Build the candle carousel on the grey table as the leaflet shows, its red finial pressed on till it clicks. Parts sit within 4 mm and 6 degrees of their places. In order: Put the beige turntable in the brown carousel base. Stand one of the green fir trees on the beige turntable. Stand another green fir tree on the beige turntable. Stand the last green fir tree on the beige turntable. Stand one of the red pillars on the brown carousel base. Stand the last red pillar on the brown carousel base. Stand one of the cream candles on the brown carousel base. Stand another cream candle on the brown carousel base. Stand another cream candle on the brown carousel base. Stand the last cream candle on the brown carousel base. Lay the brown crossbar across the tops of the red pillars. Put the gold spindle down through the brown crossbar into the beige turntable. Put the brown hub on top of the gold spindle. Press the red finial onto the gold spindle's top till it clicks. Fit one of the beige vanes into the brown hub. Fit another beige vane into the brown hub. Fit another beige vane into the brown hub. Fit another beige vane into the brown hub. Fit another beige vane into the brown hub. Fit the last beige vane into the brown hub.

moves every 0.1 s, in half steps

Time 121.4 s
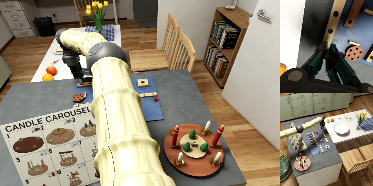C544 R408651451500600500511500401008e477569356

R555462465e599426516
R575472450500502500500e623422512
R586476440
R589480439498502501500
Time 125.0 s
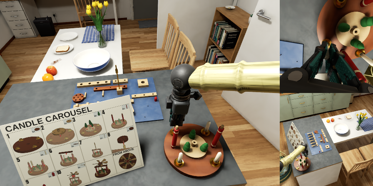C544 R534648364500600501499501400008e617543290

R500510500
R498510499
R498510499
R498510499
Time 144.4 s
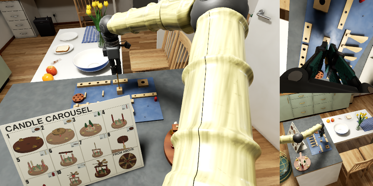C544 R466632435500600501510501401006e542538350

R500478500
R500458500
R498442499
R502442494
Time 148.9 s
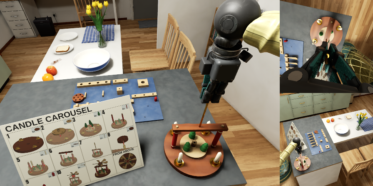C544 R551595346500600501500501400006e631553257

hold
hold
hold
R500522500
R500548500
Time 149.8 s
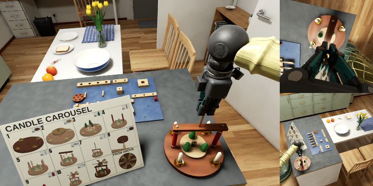C544 R551612346501600501500501400006e632557256

R498536499
R498520499
R498512499
R498510499
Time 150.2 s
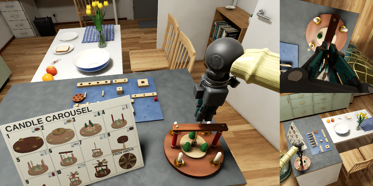C544 R551618346500600501500501400006e632558256

R498508499
R500508500
R500508500
R499508498
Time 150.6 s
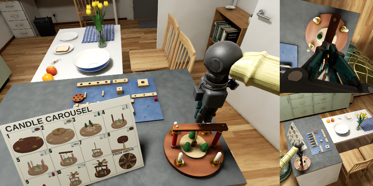C544 R551620346500600501500501400006e632559256

R499508498
R498510499
R498516501
R498522501
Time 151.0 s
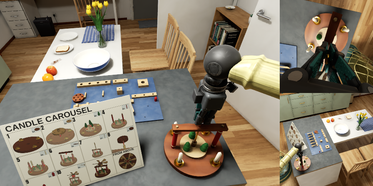C544 R551623346500600501500501400006e632559257

R500522500
R501518498
R498512499
R498508499
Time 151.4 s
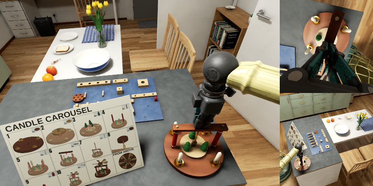C544 R551627346500600501500501400006e632559257

hold
R498500499
hold
hold
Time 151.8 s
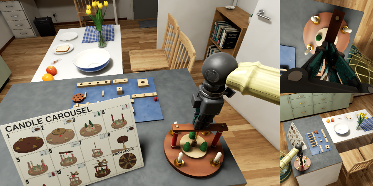C544 R551628346500600501500501400006e632559257

hold
hold
hold
hold
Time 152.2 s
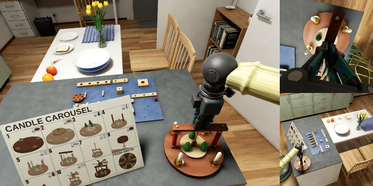C544 R551628346501600501500501400006e632559257

hold
hold
hold
hold
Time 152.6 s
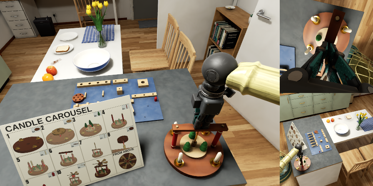C544 R551628346501600501500501400006e632559257

hold
hold
hold
hold
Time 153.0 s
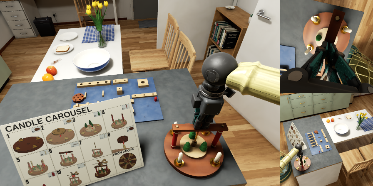C544 R551628346501600501500501400006e632559257

hold
R500500500500500500520
hold
hold
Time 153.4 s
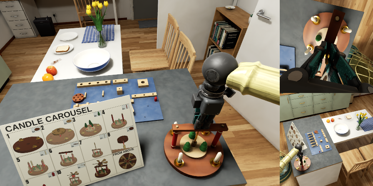C544 R551628346500600501500501400020e632560257

hold
hold
hold
hold
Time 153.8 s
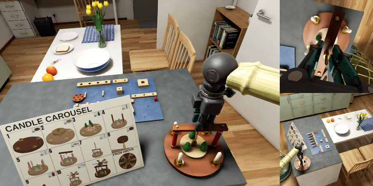C544 R551628346500600501500501400026e632560257

hold
hold
R498478499
R496456499
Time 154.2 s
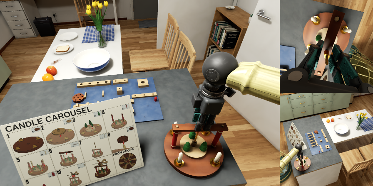C544 R552626346501600501500501400026e632559257

R496446499
R496444501
R486446513
R472456528
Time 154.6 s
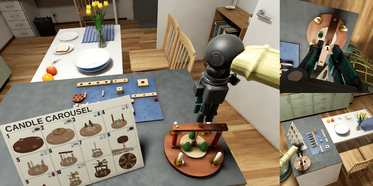C544 R550614347500600502500502400026e631556258

R447474550
R429490566500498500540e451410597
R418504573500498500540e443418605
R417512571500498500540e437432605
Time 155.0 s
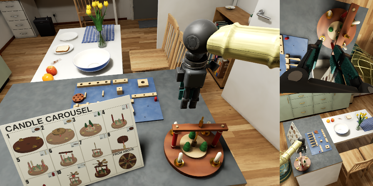C544 R536611360501600501501501400042e622537277

R418518567502498501531
R416522567502498501500
R415524564
R413524564502498501500
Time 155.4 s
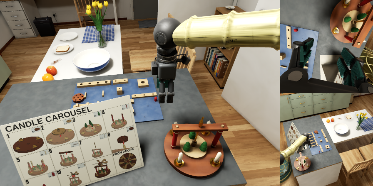C544 R518615375501600501502501400073e606526300

R413526562
R412528559501498502500
R410530557
R411532555502498501500
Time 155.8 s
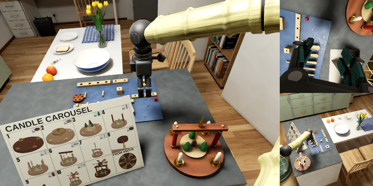C544 R499621389501600500504500400073e587523319

R409532552502498501500
R408532550502498501500
R409532548502498501500
R407534548501498502500
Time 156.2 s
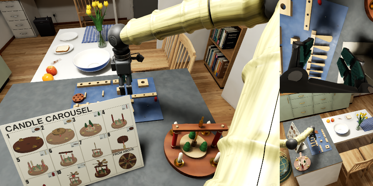C544 R479628400501600501505500400073e568525334

R407536546501498502500
R406538543502498501500
R404538541502498501500
R405538539502498501500
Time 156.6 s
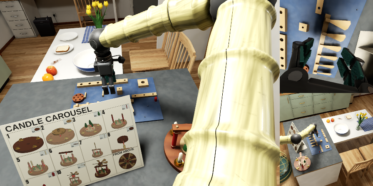C544 R458636410501600500507500400073e548531346

R405538537502498501500
R402540534502498501500
R404542533502498501500
R405544531502498501500
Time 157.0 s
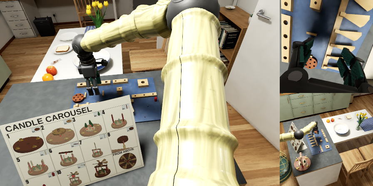C544 R437645417501600500508500400073e527540354

R404544528502498501500
R406546525502498501500
R416546521502498501500
R429546518
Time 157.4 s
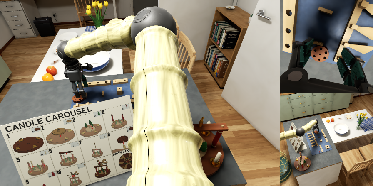C544 R416655423501600500510500400073e506551358

R453540512
R473532507
R491516504
hold
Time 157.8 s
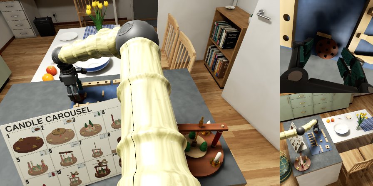C544 R409662425501600500510500401073e497558358

hold
hold
hold
R498516499
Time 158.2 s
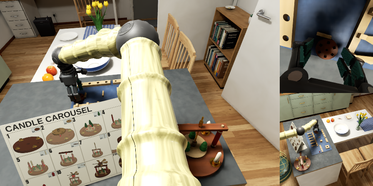C544 R409662425501600501510501401073e498557358

R498532499
R499536498
R500526500
R502514501
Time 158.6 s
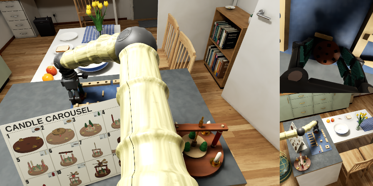C544 R409669425501600501510500401073e496562359

R502504501
hold
R499500498500498500485
hold
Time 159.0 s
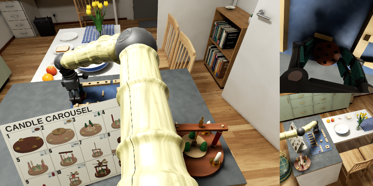C544 R409669425501600501511501401067e496562359

R500498500
hold
hold
R500500500500500500493
hold
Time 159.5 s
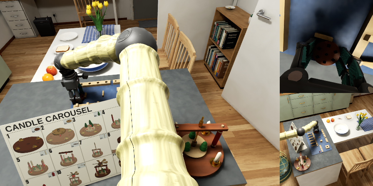C544 R409669425501600501511501401064e496562359

R500500500500500500504
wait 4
R500478500
R504458499
R524446494500502500500
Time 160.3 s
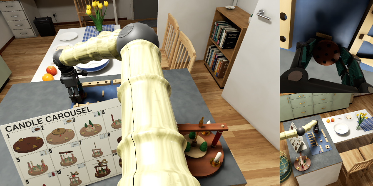C544 R410663424501600501511501401064e498559359

R551446487
R575446483499502502500
R589450478498504501500
R594454475498504499500e591446485
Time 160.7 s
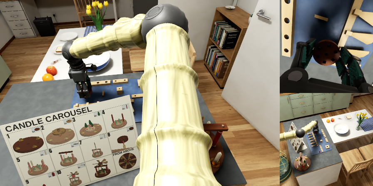C544 R427652420500600501508501400064e515548357

R595456471e588446480
R595458469498502499500
R596460467498504499500
R596462466498504499500
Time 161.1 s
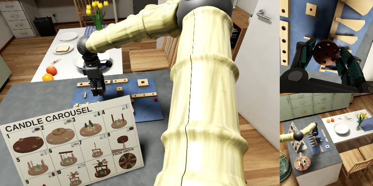C544 R447643414500600502506502400064e535537352

R594464465498504499500
R593464463
R591464460499504498500
R594464457
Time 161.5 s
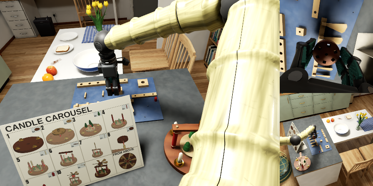C544 R468635405501600502503502400064e555530343

R593464454498504499500
R591466454
R591466454498504499500
R590468451
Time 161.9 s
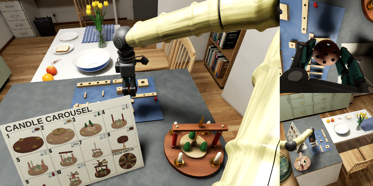C544 R488628395500600502501502400064e575525330

R589468447499504498500
R587468445
R585468444498502499500
R586470442498504499500
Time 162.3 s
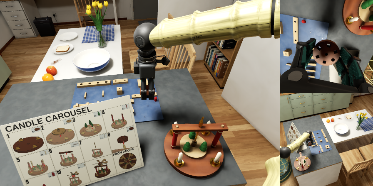C544 R507621383500600501498501400064e593524314

R586472440
R585472438500504500500
R581474437
R580474434499502498500
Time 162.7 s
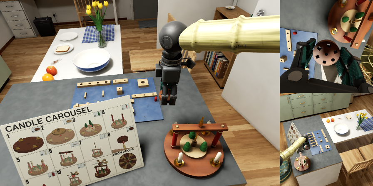C544 R526615369500600502496502400064e611528293

R578476432499504498500
R579478430499504498500
R577482429
R569488434498502499500
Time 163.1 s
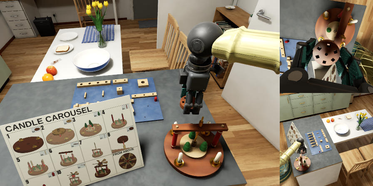C544 R543611354500600503494503400064e625541270

R561496442498504499500
R542504457
R526510474
R509510488
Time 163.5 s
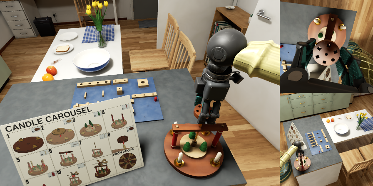C544 R551612346500600502492502400064e632556256

hold
hold
hold
hold
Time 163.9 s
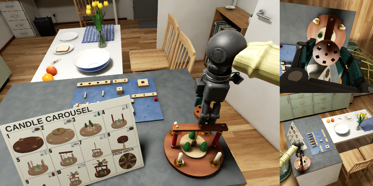C544 R551613346501600502492502400064e632557256

R500502500499500498500
R498506499499498496500
R498510499
R498510499501498498500
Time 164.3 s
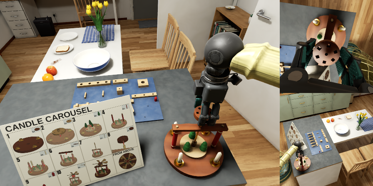C544 R551614346503600501493501400064e632556257

R498510499
R498510499
R498510499
R498508499
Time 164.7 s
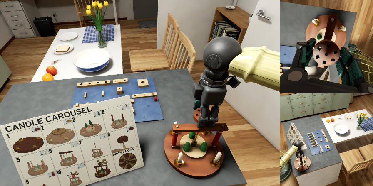C544 R551617346503600501493501400064e631556257

R500508500
R500510500
R498510499
R498510499
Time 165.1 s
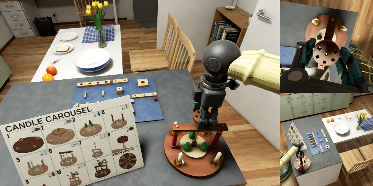C544 R551619346503600501493501400064e632557257

R498510499
R498510499
R498510499
R498508499
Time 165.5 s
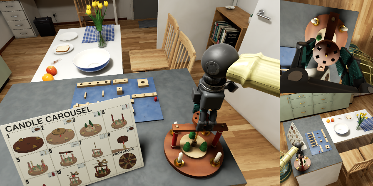C544 R551622346503600501493501400064e631557258

R498504499
hold
hold
R500500500500500500513
hold
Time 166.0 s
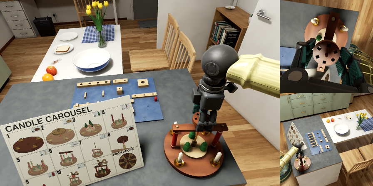C544 R551622346503600501493501400068e631557258

hold
hold
hold
hold
R498476499
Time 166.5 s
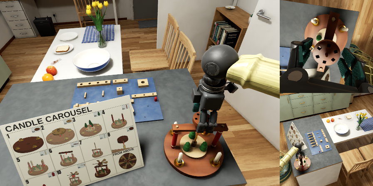C544 R551622346503600501493501400077e632557257

R495456503500502500500
R486450521500514500500
R476456545500526500500e478440550
R465476569498538499500e466422574
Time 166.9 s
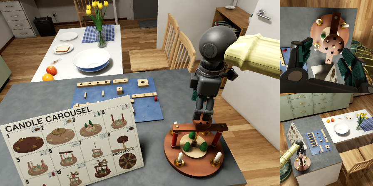C544 R548612353503600501480501402077e629549263

R458498586500546500500e454418589
R455512592500550500500
R455520590502552501460
R455528590502552501460
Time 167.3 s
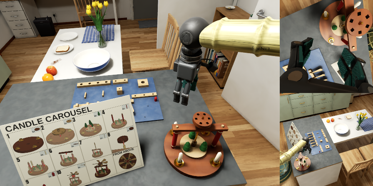C544 R538615373503600499444501417071e617532283

R456534588502550501460
R458540586502548501468
R459546584504548501500
R460550580504546501500
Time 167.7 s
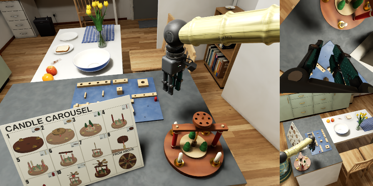C544 R529624391502600499418501442029e603526303

R460554580504544501500
R462558579504544501500
R466564574502542501500
R468570566502538501500e446534564
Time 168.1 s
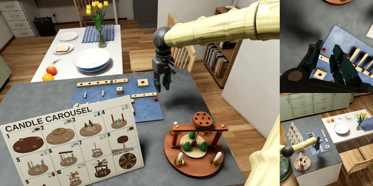C544 R521637408501600499404500471029e588528320

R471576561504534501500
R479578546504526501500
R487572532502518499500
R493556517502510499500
